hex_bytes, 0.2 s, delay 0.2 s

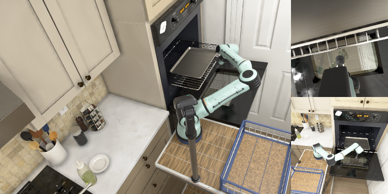R 346 1107 1469, -42 87 27, 53 0 85, 40. Camera 2213, -13 66 74, 98 20 0

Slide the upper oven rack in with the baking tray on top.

8B87FE89A800800800000
